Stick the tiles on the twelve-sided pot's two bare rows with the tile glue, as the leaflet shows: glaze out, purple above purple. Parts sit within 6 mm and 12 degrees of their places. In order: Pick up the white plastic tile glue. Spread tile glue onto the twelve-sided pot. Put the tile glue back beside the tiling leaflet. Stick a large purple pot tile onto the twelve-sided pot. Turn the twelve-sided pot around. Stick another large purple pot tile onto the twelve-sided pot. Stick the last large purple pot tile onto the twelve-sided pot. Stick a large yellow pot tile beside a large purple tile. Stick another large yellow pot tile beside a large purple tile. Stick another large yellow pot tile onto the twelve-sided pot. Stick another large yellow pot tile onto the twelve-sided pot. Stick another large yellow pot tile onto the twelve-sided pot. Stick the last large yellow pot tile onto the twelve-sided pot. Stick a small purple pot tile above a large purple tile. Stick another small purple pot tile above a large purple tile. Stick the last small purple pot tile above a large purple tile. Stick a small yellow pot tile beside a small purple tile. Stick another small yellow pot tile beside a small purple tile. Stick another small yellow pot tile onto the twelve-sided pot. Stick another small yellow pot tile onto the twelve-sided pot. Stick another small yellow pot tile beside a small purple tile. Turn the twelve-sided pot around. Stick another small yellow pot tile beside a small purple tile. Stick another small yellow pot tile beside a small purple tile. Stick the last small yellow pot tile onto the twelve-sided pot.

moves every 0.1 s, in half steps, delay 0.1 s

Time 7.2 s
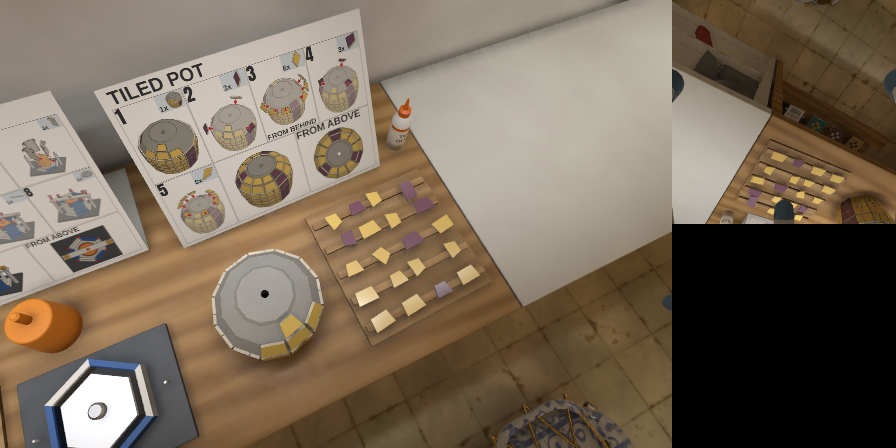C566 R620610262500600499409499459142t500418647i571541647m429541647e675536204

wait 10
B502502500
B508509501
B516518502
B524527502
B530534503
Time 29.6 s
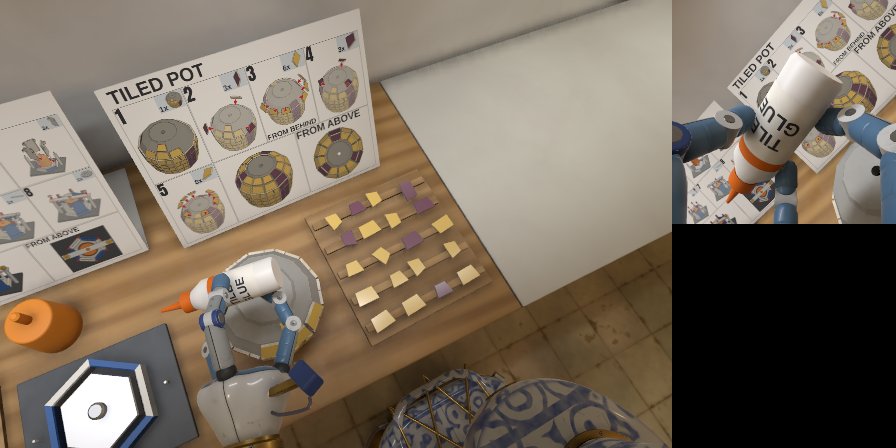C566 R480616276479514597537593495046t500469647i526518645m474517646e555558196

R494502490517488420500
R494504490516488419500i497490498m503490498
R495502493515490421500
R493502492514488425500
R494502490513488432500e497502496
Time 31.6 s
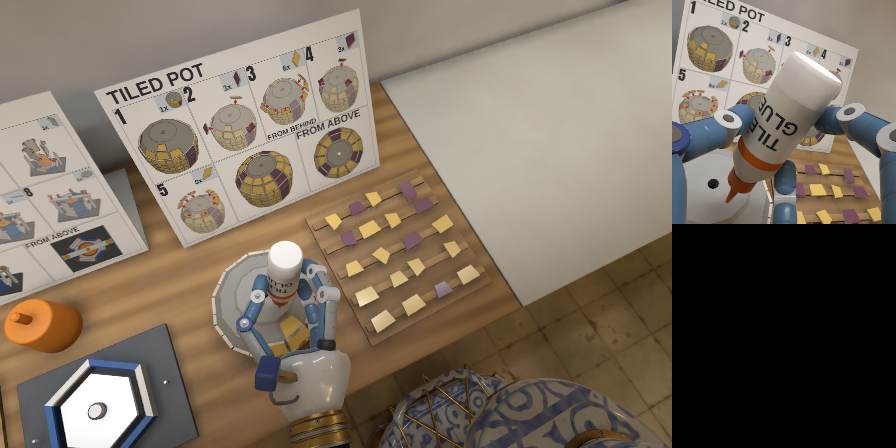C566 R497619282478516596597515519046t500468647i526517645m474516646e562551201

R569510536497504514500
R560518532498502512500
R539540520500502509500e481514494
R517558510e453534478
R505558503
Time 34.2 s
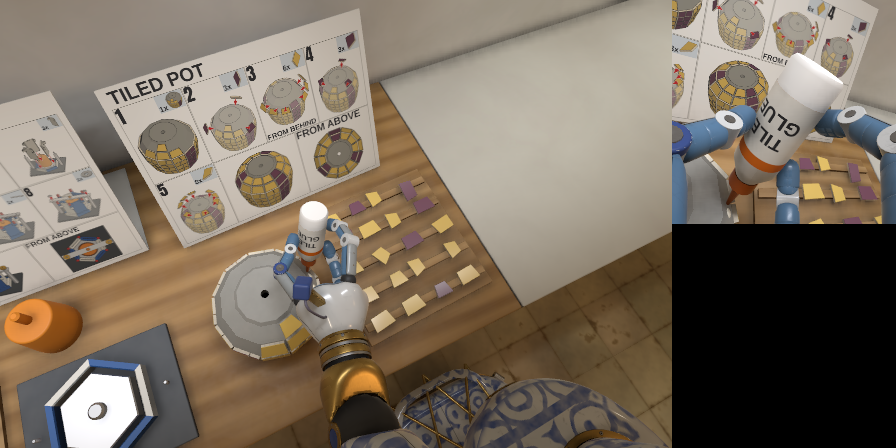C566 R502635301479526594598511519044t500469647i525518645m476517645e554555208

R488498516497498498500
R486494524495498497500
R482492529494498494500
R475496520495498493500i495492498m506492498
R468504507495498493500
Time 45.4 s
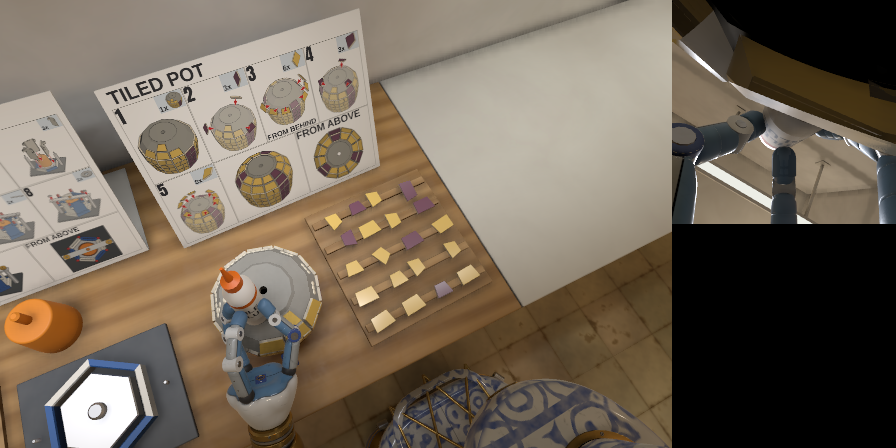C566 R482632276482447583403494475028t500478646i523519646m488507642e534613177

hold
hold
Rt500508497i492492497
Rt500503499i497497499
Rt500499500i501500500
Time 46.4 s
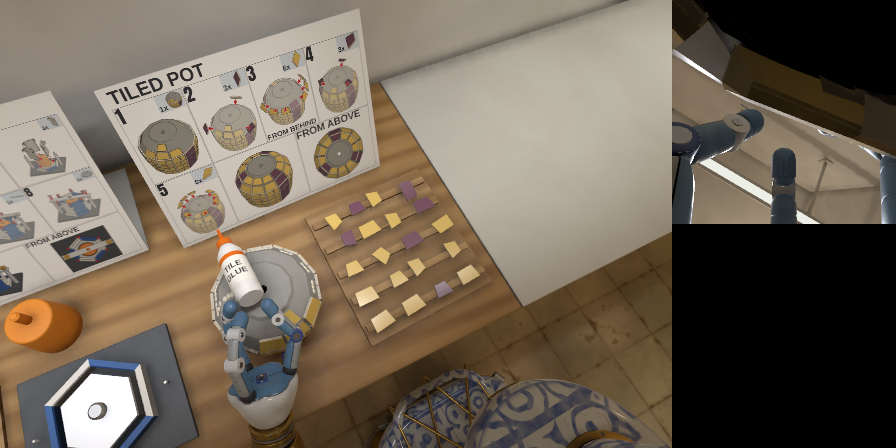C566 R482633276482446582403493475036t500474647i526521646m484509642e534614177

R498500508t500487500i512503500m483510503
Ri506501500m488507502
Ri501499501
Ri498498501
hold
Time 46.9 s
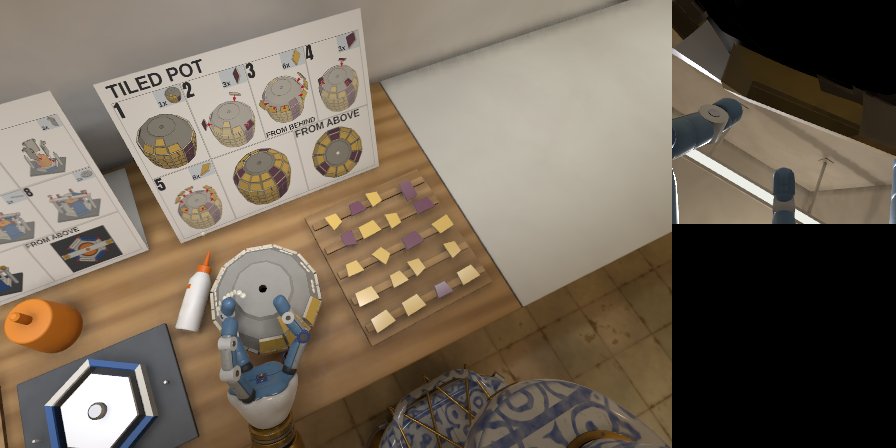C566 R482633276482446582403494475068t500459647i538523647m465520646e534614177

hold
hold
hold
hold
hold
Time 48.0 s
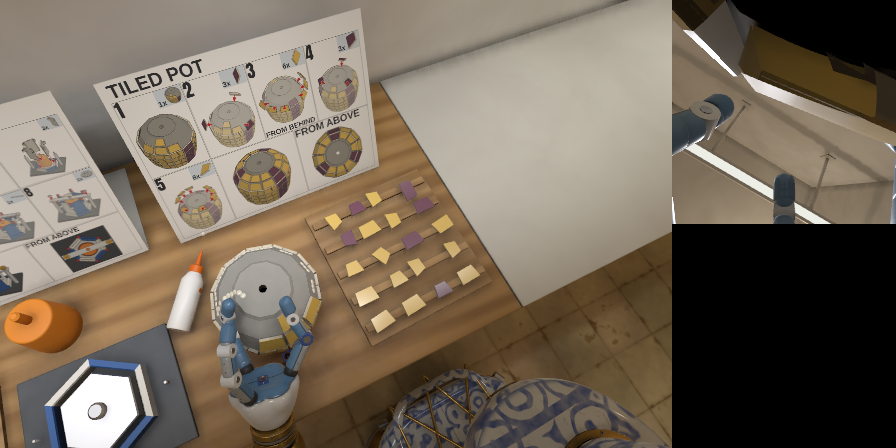C566 R482632275482445581404493474079t500452647i541524647m459524646e535614176

R492440486452502484500
R487426490436502480500
R484428496429496488500
R480442503427492500500
R475462507426492518500
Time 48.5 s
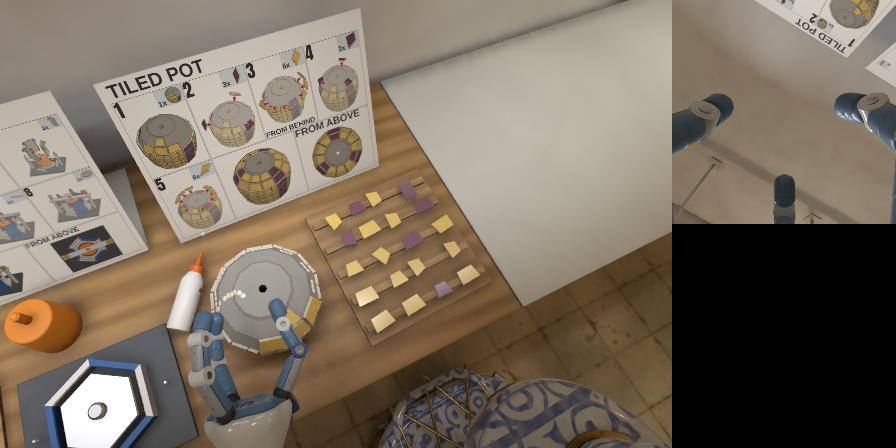C566 R480619271478482596403494477079t500452647i542524647m459524646e549575178

R473478508423494535500
R472486509422498541500
R471490511421502543500
R470492513420506540500
R470494513419510537500
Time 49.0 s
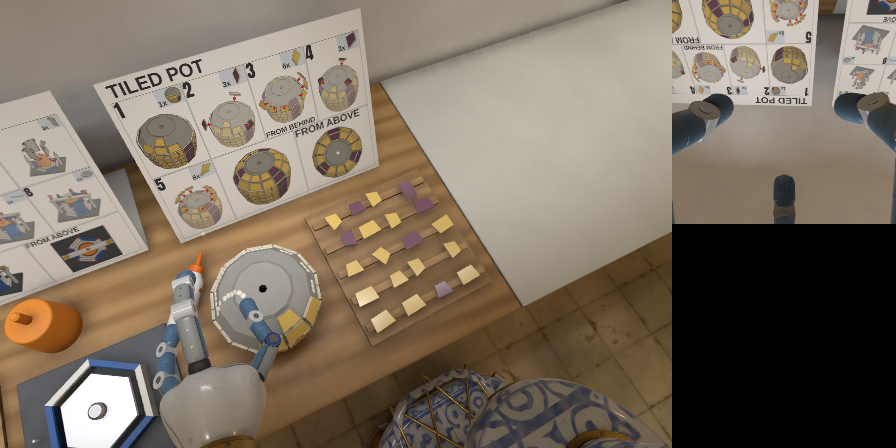C566 R472614272469541586411456489080t500452647i542524647m459524646e563550200

R473496512419516535500
R473496512416518531500
R470498513415520525500
R470500513414524523500
R468502512412526517500
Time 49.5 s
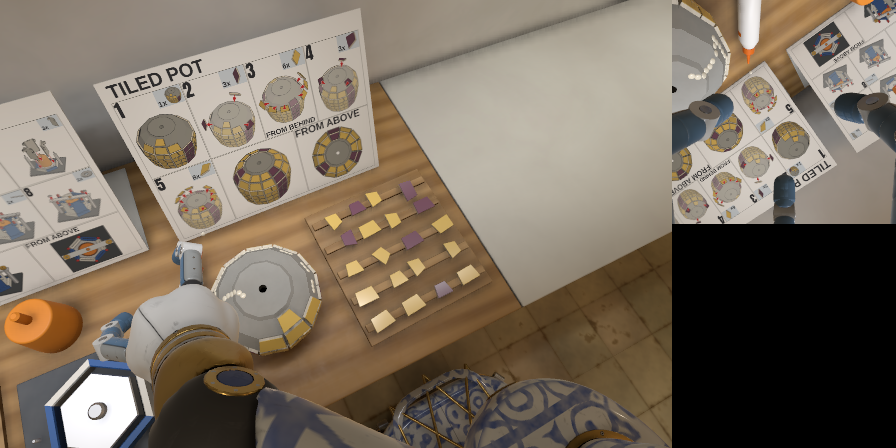C566 R463612273457581540435441548080t500452647i542524647m459524646e565546222

R469502510413524513500
R471504511415524508500
R474506510422522504500
R480506507440516501500
R488508505460510498500
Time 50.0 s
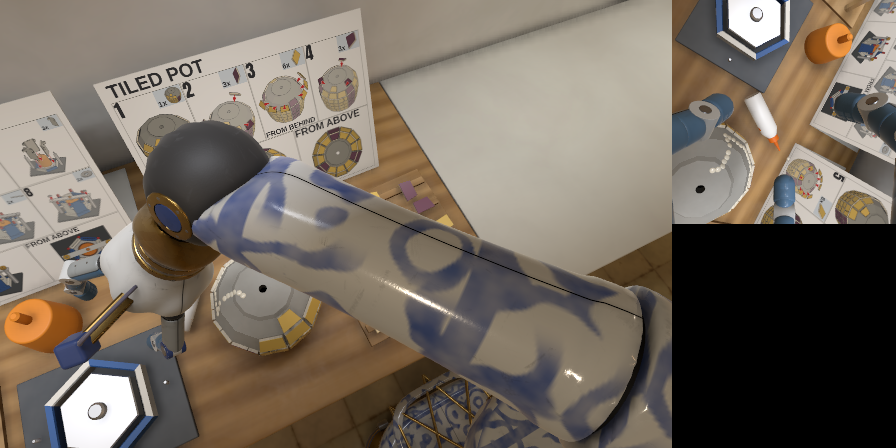C566 R454611274450586487457489590080t500452647i542524647m459524646e557556243

R497508501478504499500
hold
hold
R500502500
hold
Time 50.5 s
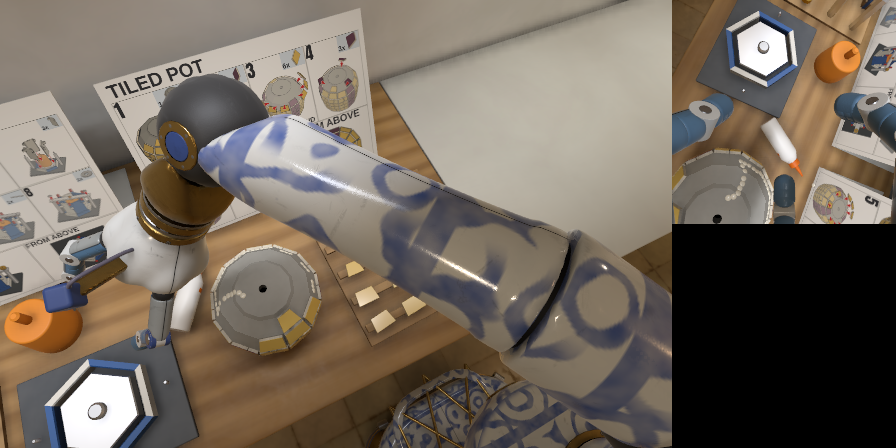C566 R453611275449582473461506592080t500452647i542524647m459524646e554561249

B500501500
B500504500
B500510500
B501518500
B501525500
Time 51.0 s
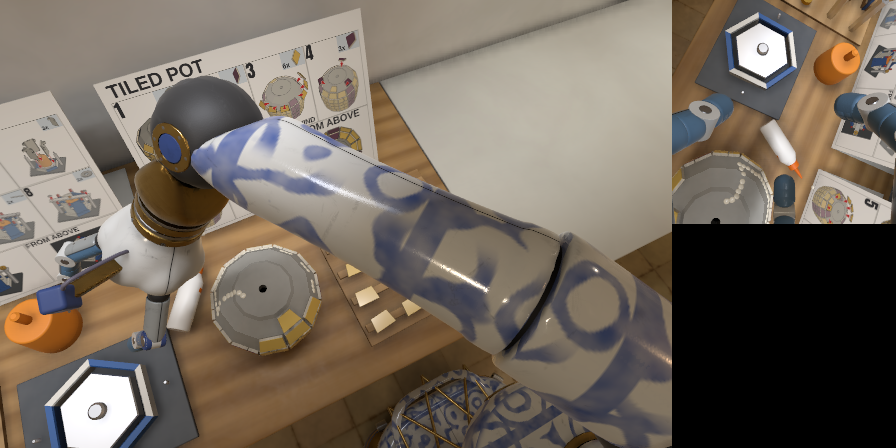C566 R451611274449582473461506592080t500452647i542524647m459524646e552561249

B500531500
B500536500
B500541500
B501545500
B501548500
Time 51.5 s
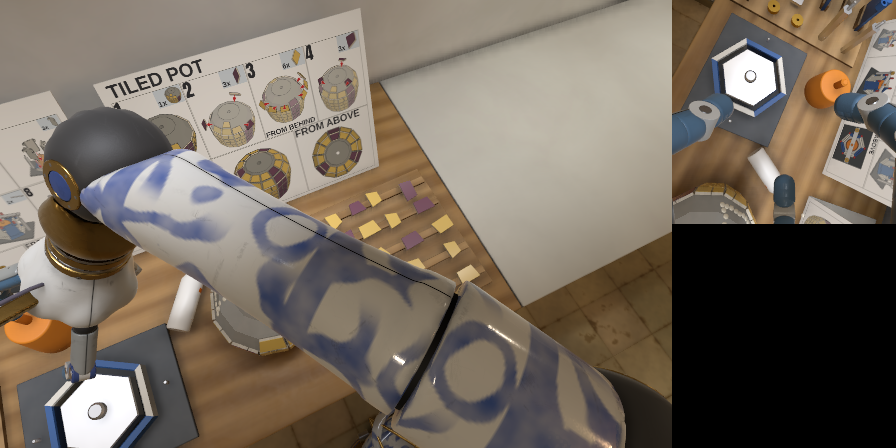C566 R435611266449582473461506592080t500452647i542524647m459524646e536561241

B501550501
B500551500
B500550500
B500547500
B501544500
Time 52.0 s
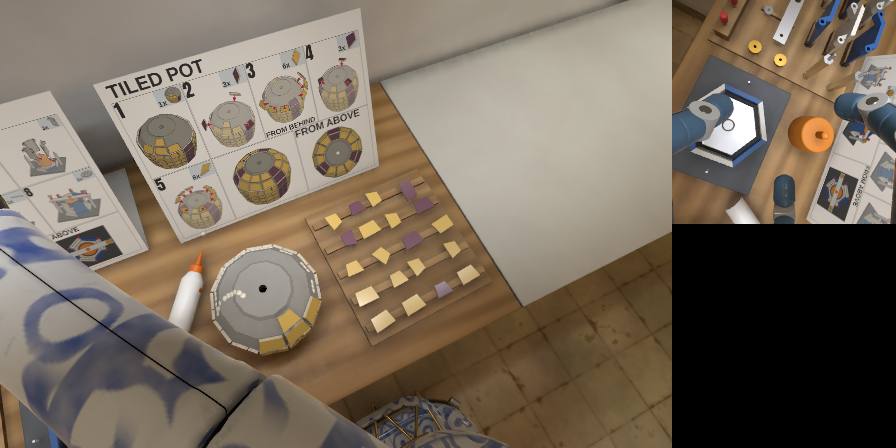C566 R411611255450582473461506592080t500452647i542524647m459524646e513561230

B501540500
B500535500
B500530500
B500523500
B500516501
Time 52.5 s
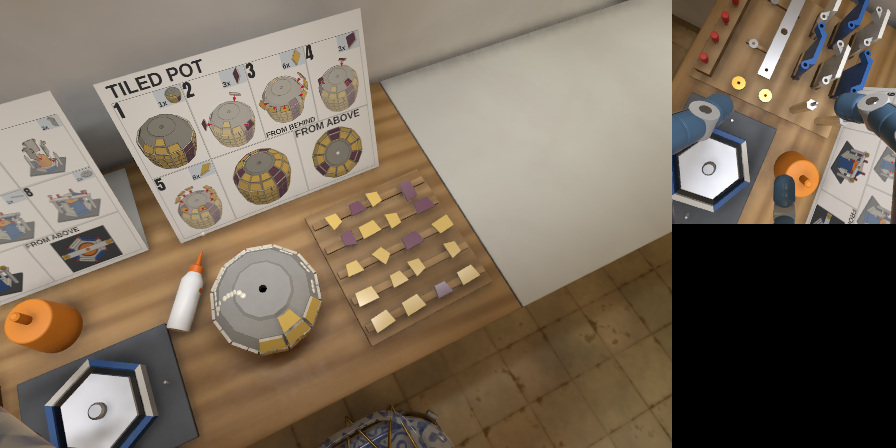C566 R393611246450582473461506592080t500452647i542524647m459524646e494561221

B500508500
hold
hold
hold
hold
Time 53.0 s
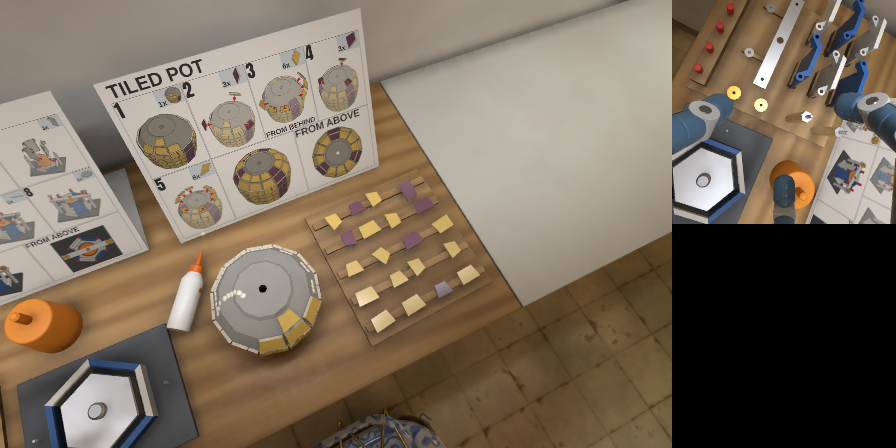C566 R389611244450582473461506592080t500452647i542524647m459524646e490561219

hold
R502500501t500501500i499500500
R511510509504494497500m500499500
R522522522510488494500t500504500i495497499m505497500
R540542539519478487500t500502500i498499500m502499500
R556556552523468483500t500502500i498499500m502499500
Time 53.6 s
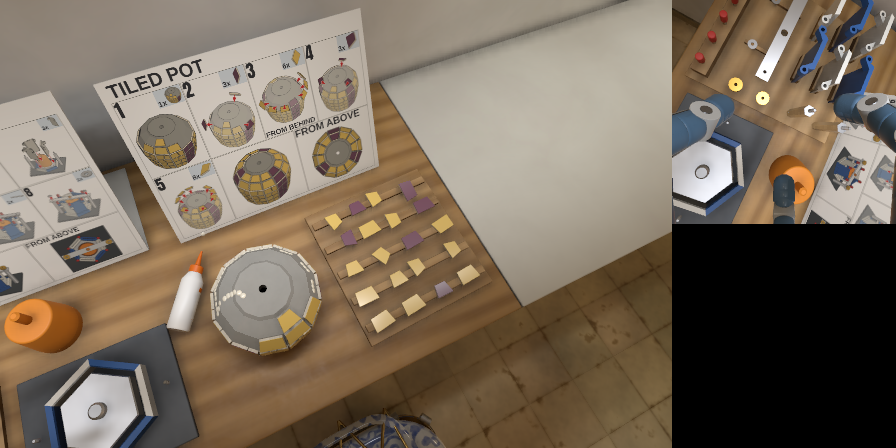C566 R392614246452584474457504590077t500453647i540523647m459523646e491561220

R565566560525462480500t500507499i492496499m507496499
R569570564524460477500t500502500i498499500m502499500
R571570565523460476500t500506499i492495499m508495499
R571572565521458475500t500498501i503501501m498501501
R572572564519456474500
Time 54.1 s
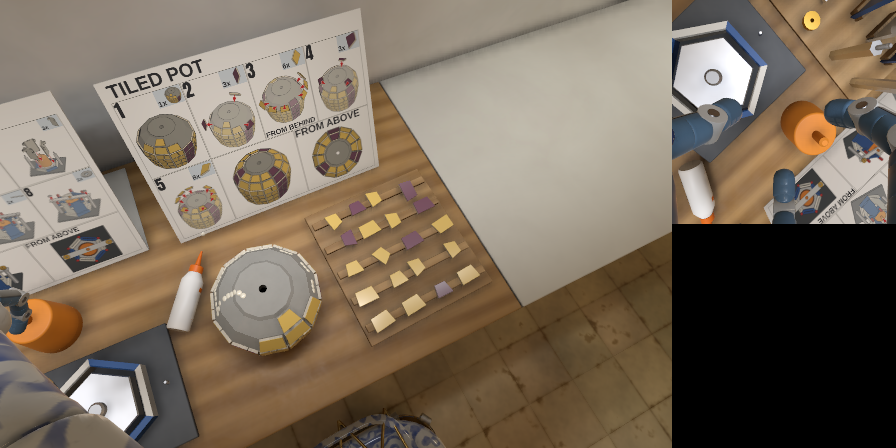C566 R409632262476595481429496570065t500459646i535520646m465520646e490565225

R570572563516456472500
R569572564514456471500t500499500
R569572564511456472500
R568570563509458471500
R562564558506462473500
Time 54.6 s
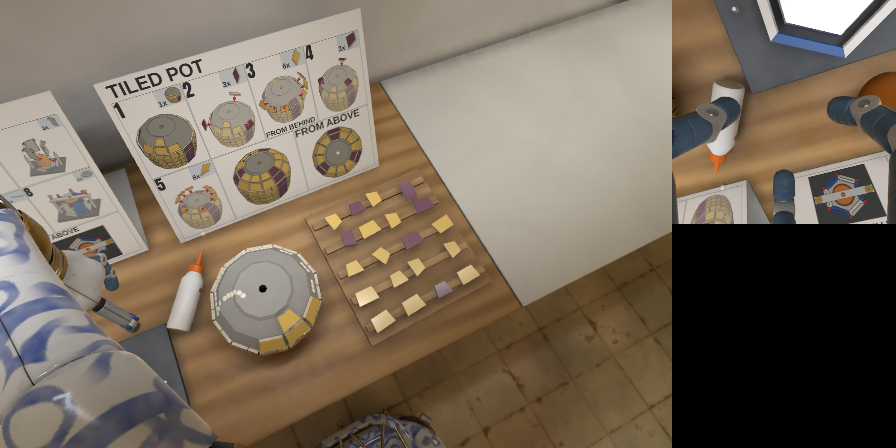C566 R429651279505599490407508536069t500457647i537521647m463521647e487574233

R547550543505470480500
R531532527503480486500
R515514513502490492500
hold
R500500500
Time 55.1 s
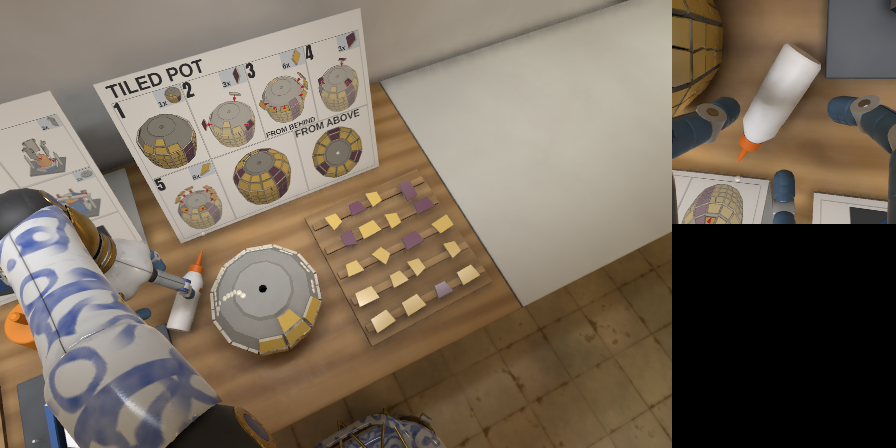C566 R441663289522597496403522513070t500457647i537521647m463521647e484583237

hold
R500500500
hold
R502502501
R502508501
R504518500
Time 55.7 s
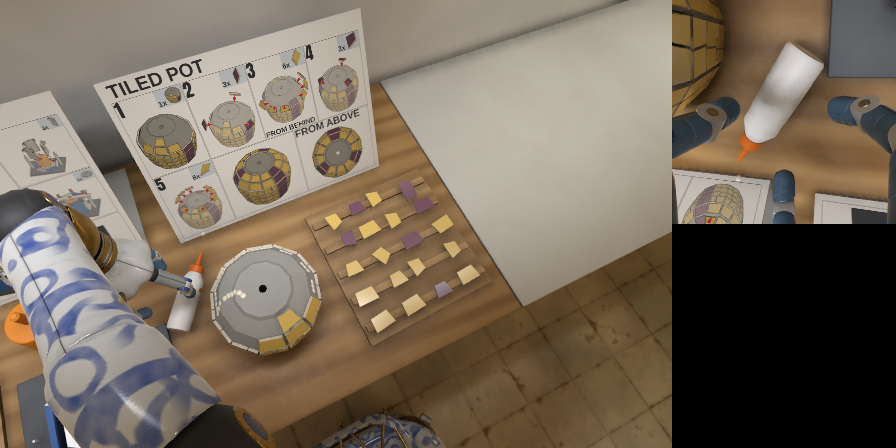C566 R441663289522597497403522513070t500457647i537521647m463521647e484583237

R506526501
R508530502
R508532502
R506532501
R507530499
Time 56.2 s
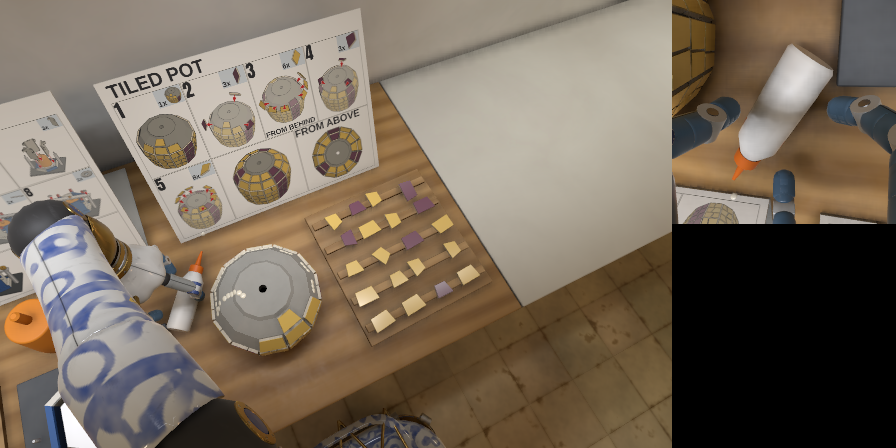C566 R443671290522597497404523513070t500457647i537521647m463521647e484584238

R505526498
R505520498
R503512499
hold
hold
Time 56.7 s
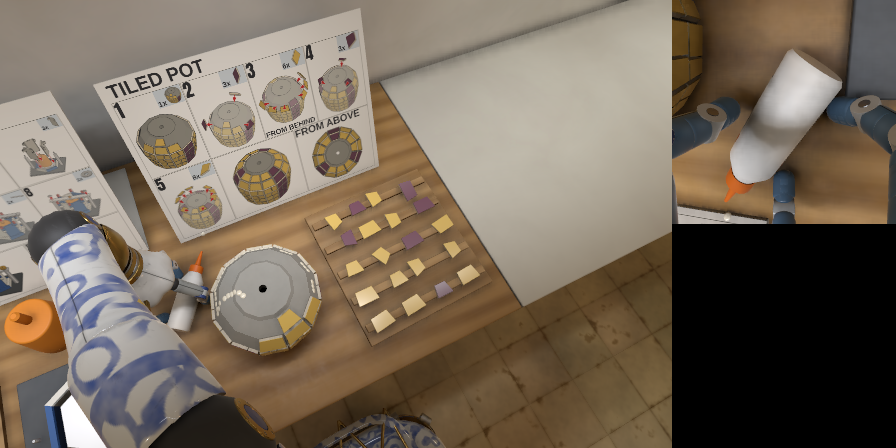C566 R444676290522597497403522514069t500457647i537521647m463521647e484585239

Rt500505500i495497500m505497500
hold
Rt500506500
Rt500506500i495498500m505497500
Rt500506500i495498500m505497500
Rt500506500i495497500m505497500
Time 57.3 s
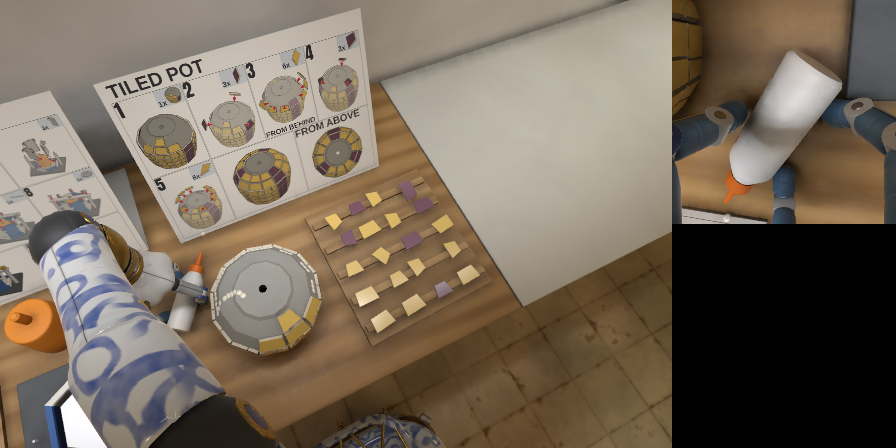C566 R444676289522597497403522514059t500462647i533519647m467519647e484585239

Rt500503500i495497500m505497500
Rt500500499i495497500m500500499
Rt500500499i495497499
Ri494496499
hold
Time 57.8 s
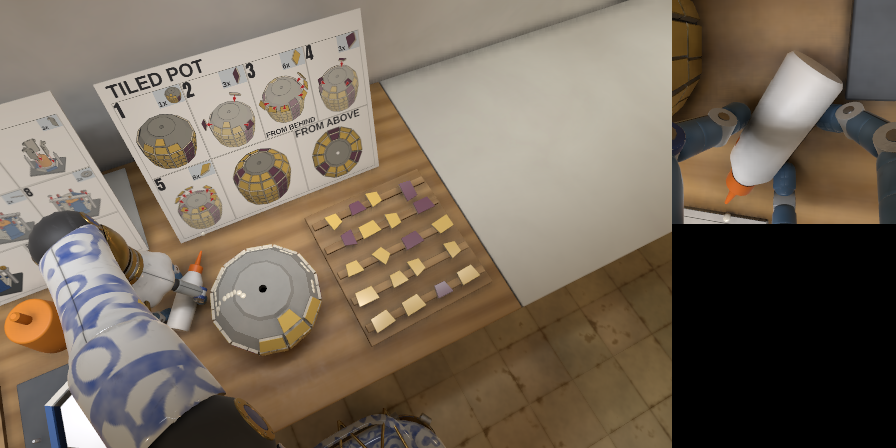C566 R444676289522597497403522514051t500465647i527516647m471517646e484585238

R500500500t500501500i495496500
Rt500503499i497498499m502499500
Rt500507498i493495497m507495498
Rt500512496i488492494m512492496
Rt500512497i487491494m512492496
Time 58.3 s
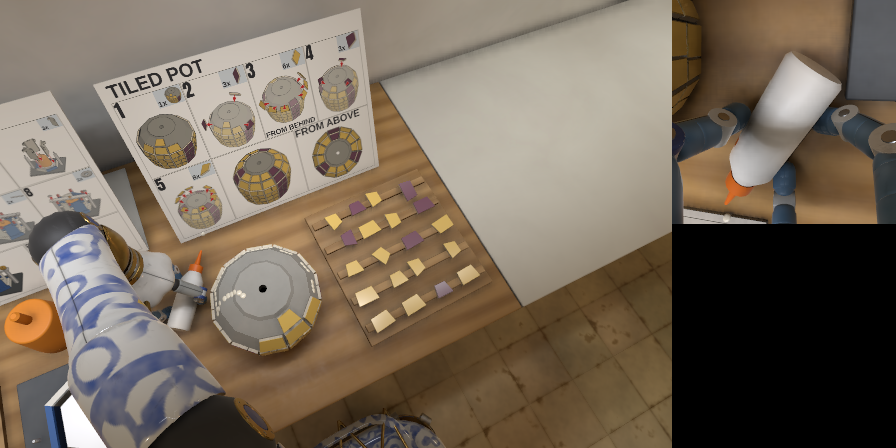C566 R444676290522597497403522514046t500466646i524515647m474516646e484585238

Rt500513497i488490495
Ri491490496m506494498
Rt500513496i493490496
Rt500512496m504494498
Ri494489496
R500496500
R500490500
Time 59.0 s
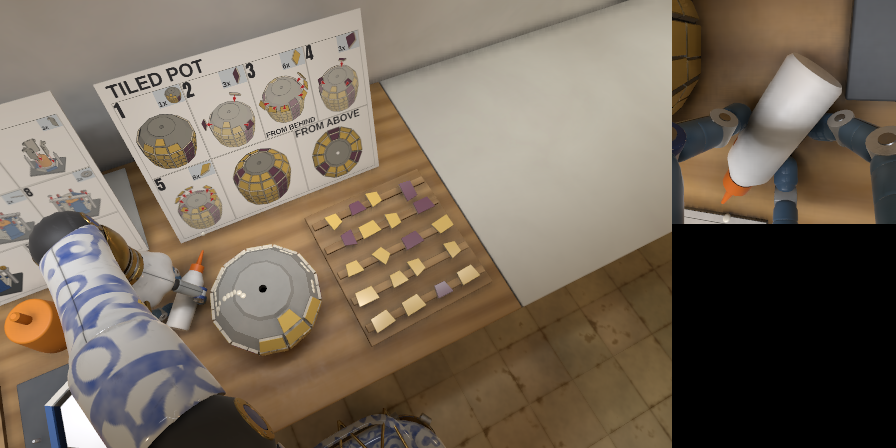C566 R444676290522597497403522514040t500466647i519515645m478514645e484585238

R497480501t500513496i495488496m503493498
R493468501
R491456500500502500500
R493444501
R495430502
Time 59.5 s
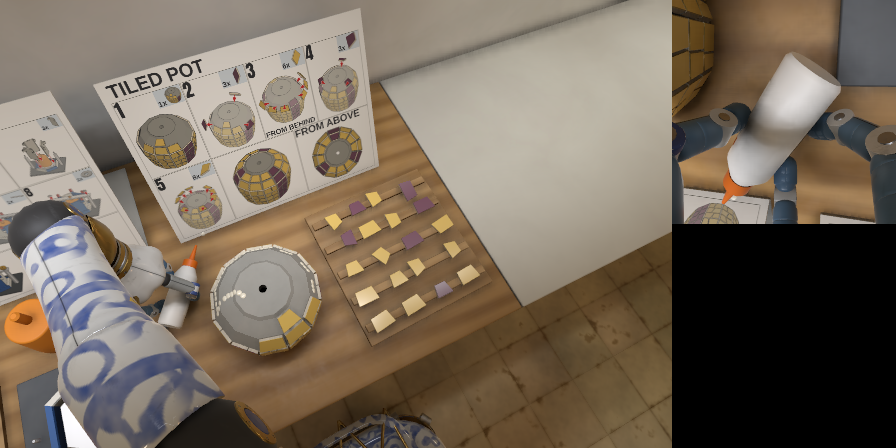C566 R442669290522598497404522514040t500466647i520514645m478514645e484584238

R497412501i496488496m502493498
R498400499501498498500
R504398497501494498500
R506408497503480495500
R513424493505464491500
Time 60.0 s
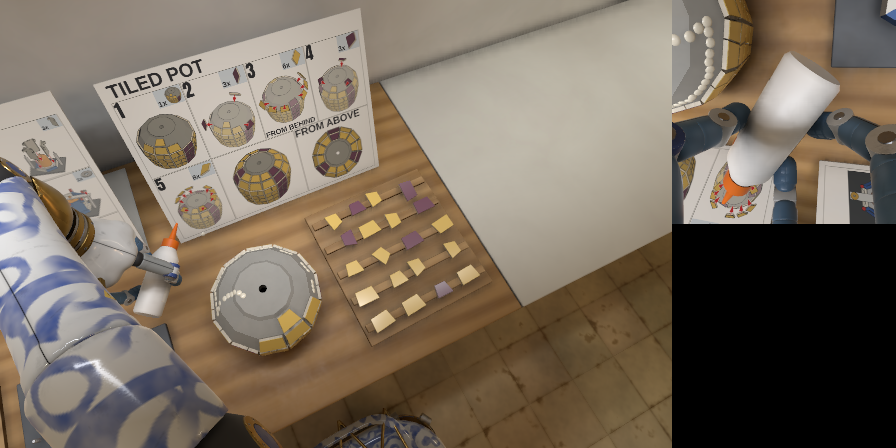C566 R442644290523597499403523511040t500465647i520513645m479514644e487577236

R517440491508448486500i496488497m501493499
R523450492511436481500
R524456490510430474500e510450446
R525460489509430468500e512456447
R525460489508432465500m500492499e516460452
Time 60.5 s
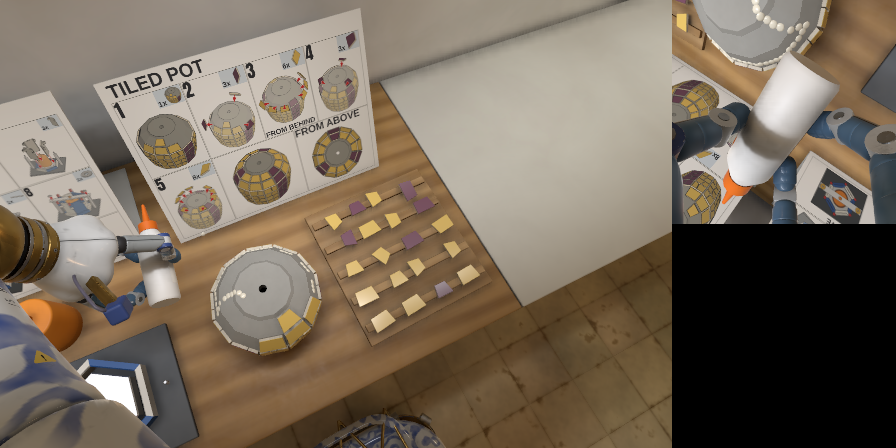C566 R448630288532592522416539462040t500465647i520513646m478513645e490565226

R525460489505432462500
R525462489504434456500
R525466489503438454500
R524472490502442451500
R524480490500444447500
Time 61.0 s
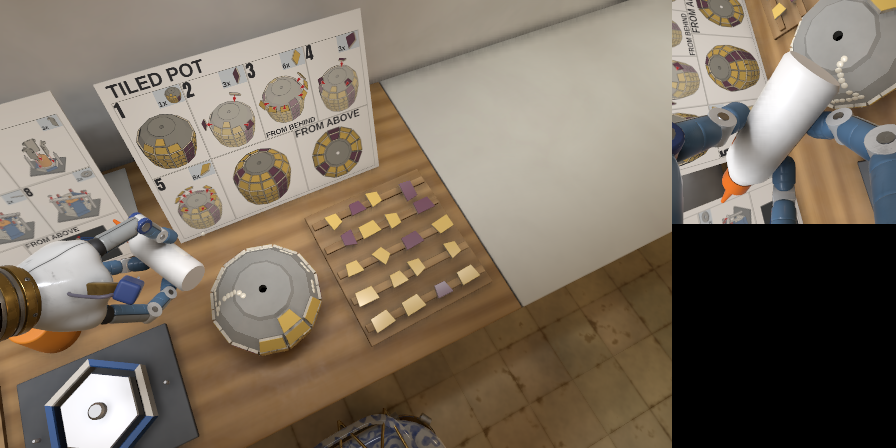C566 R455620286542577549471562427040t500465647i520513646m478513645e495555214

R524490490500446443500
R525496489499450440500
R525500489499456437500
R524502490497460436500
R524504490494462433500
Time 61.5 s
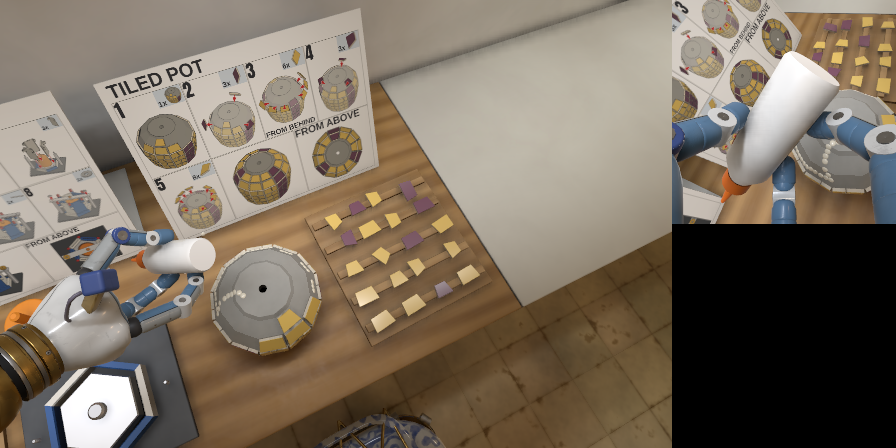C566 R462617284549552570541557429040t500465647i520513646m478513645e497551208

R525504491495466431500
R524504490495472431500
R524502490496478434500
R520502493497484443500
R514502496497490460500t500515495i497489497m500493498
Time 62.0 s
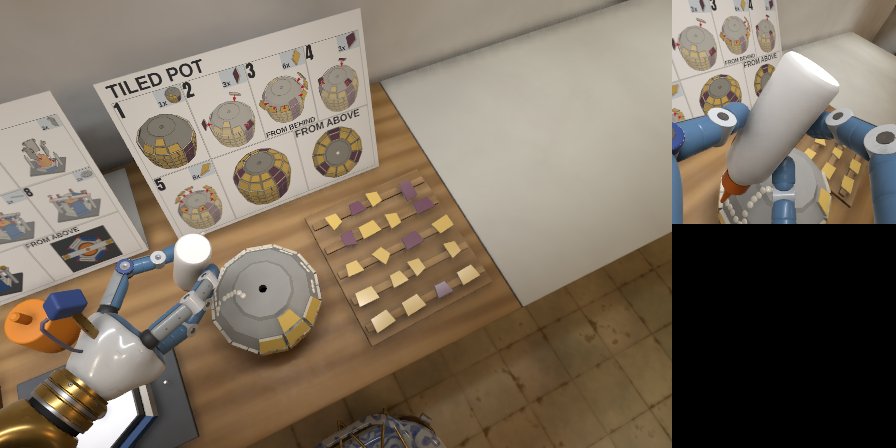C566 R468617282552524582582513445040t500465647i520513645m478513645e495552205

R508502498498496476500
hold
R501498498501500498500
hold
hold
R502500501
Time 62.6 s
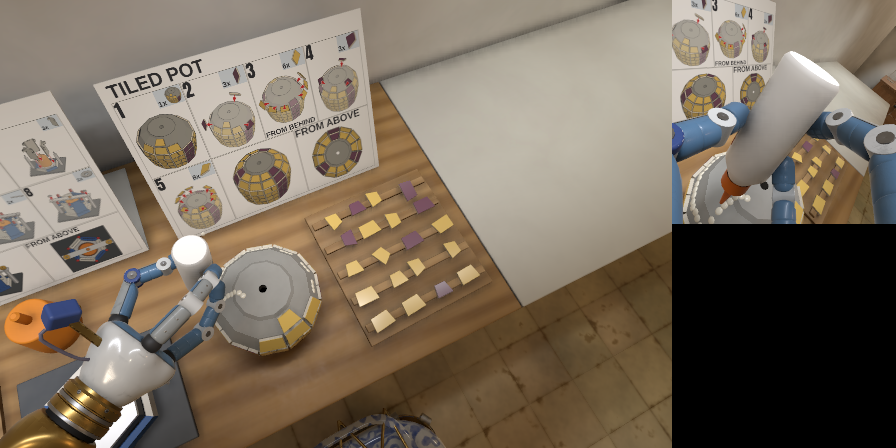C566 R470617282552517584585500447040t500465647i520513645m478512645e493553204

R498500499501500498500
R490504490502498485500
R479510477503498470500
R467520465505498455500
R461528460507498447500
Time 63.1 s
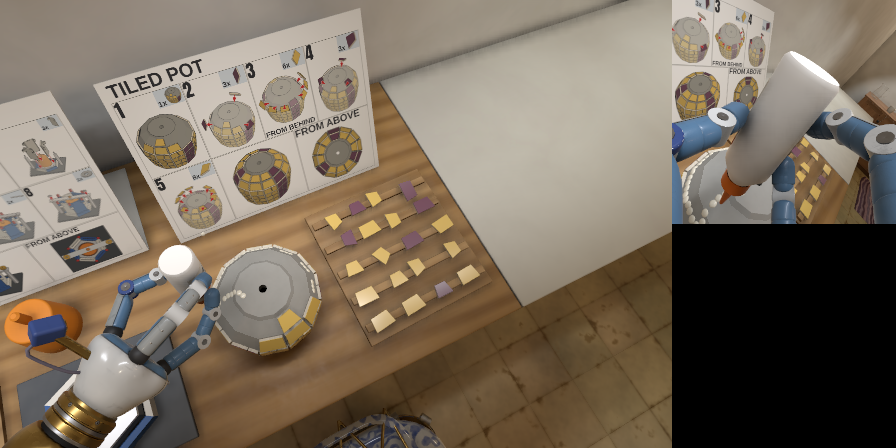C566 R467619279553508585585488448040t500465647i520513645m477512645e489556204

R470546467506500457500
R485558482504500477500
R496554495
R500540500
R500520500
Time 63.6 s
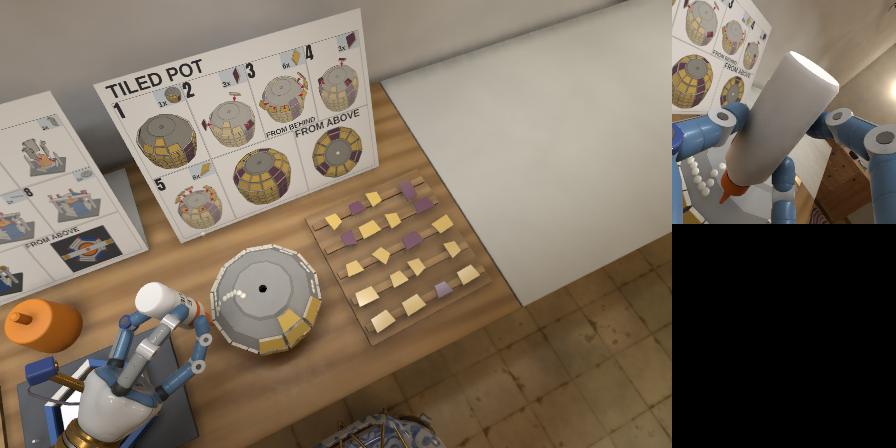C566 R461631273552491585579468448040t500464647i520513645m477512645e475571202

R500506500
hold
hold
R503500502
R507500504
R512504507503500502500
